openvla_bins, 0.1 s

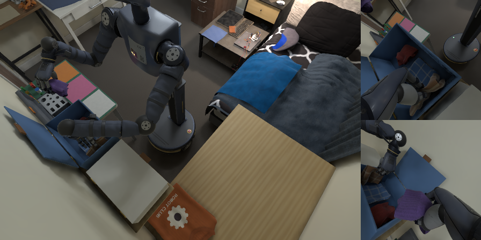R -658 -158 996, -4 74 67, -17 66 -74, 20, tips 15 29 125, 21 64 126, 4 64 125, -13 59 122, -28 60 109. L -440 120 980, 32 71 63, 54 41 -74, 0, tips 16 -38 125, 20 -52 126, 5 -50 126, -12 -47 121, -28 -49 110. Base. Camera 1310, -3 -44 -90

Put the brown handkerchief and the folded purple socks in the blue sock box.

128 128 128 128 128 128 44 128 128 128 128 128 128 128 128 128 128 128 128 128 128 128 127 128 130 128 128 128 0 128 128 128 128 128 128 128 128 128 128 128 128 128 128 128 128 128 128
